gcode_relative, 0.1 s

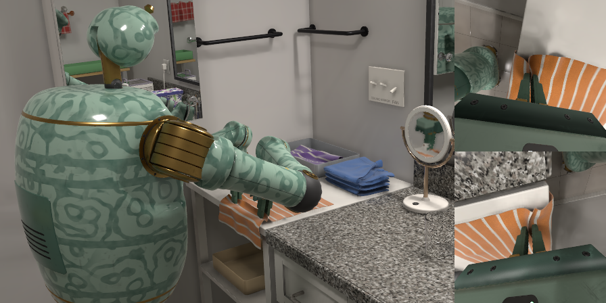R 507 23 876, 7 31 -95, -98 20 0, 9. L 533 170 875, 2 13 -99, 98 -20 0, 5. Base. Camera -528 -1093 1508, 61 74 -28, 76 -65 -7

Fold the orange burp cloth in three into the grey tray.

T1 G91 G1 X-0.4 Y0.2 Z0.4 A0.0 B0.0 C0.0 S6.5
T2 G91 G1 X0.0 Y0.0 Z0.0 A0.0 B0.0 C0.0 S6.1
